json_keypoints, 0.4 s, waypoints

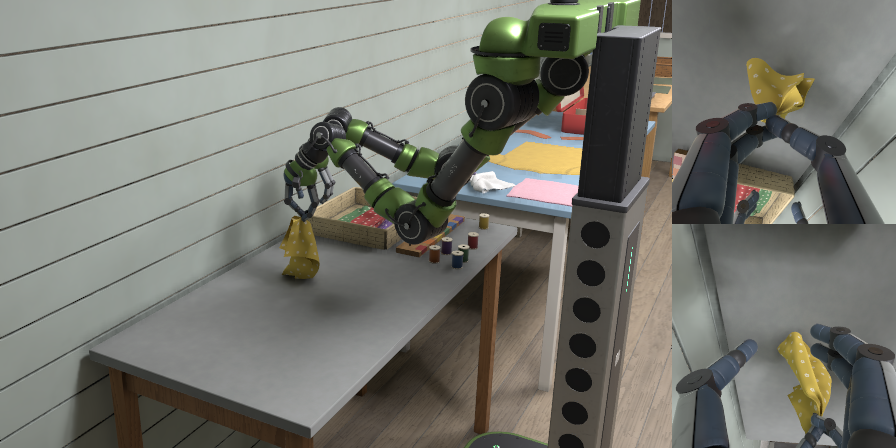R 712 7 207, 4 0 -100, -99 -15 -4, 56, tips 0 -37 146, 12 36 147, -12 36 147. L 658 153 203, 5 2 -100, 94 35 5, 0, tips 0 -9 138, 12 -16 145, -12 -9 143. Base. Camera -458 1764 897, 49 -80 -35, -85 -52 -1
{"right": {"points": [706.7, 6.5, 327.1, 749.0, 12.6, 208.7, 674.4, 0.9, 205.6], "thumb": [0.0, -36.9, 145.6], "index": [11.5, 35.6, 146.5], "middle": [-11.5, 35.9, 147.0]}, "left": {"points": [652.1, 151.3, 323.2, 667.1, 156.9, 203.8, 648.3, 150.0, 202.8], "thumb": [0.0, -9.5, 138.3], "index": [11.5, -15.8, 145.1], "middle": [-11.5, -8.8, 143.0]}, "base": [0.0, 0.0, 0.000]}

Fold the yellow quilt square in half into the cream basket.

{"right": {"points": [693.4, 44.4, 311.6, 732.9, 53.2, 192.5, 659.5, 36.9, 190.7], "thumb": [0.0, -37.1, 145.7], "index": [11.5, 35.7, 146.4], "middle": [-11.5, 35.5, 147.0]}, "left": {"points": [637.5, 197.3, 297.1, 650.0, 202.1, 177.4, 631.2, 195.2, 176.9], "thumb": [0.0, -26.6, 124.4], "index": [11.5, 7.1, 134.2], "middle": [-11.5, 7.6, 134.7]}, "base": [0.0, -0.1, 0.000]}
